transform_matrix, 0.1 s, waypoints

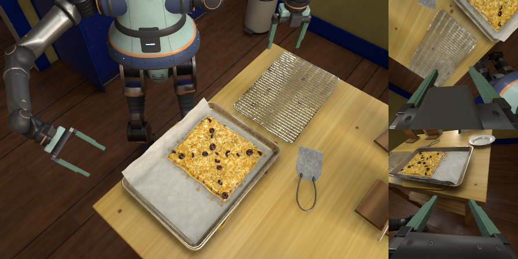R 599 -173 94, 27 76 -60, 84 -48 -23, 80. L 305 443 266, 0 0 -100, 0 -100 0, 80. Camera 1065 110 943, -55 3 -83, 6 100 0
right matrix: 0.464 0.845 0.267 0.599 0.441 -0.482 0.758 -0.173 0.768 -0.234 -0.596 0.094; gripper: 0.080
left matrix: 1.000 0.001 0.001 0.305 0.001 -1.000 0.002 0.443 0.001 -0.002 -1.000 0.266; gripper: 0.080

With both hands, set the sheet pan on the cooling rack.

right matrix: 0.596 0.735 0.324 0.643 0.443 -0.637 0.630 -0.110 0.670 -0.232 -0.705 0.119
left matrix: 1.000 0.001 0.001 0.305 0.001 -1.000 0.001 0.443 0.001 -0.001 -1.000 0.266
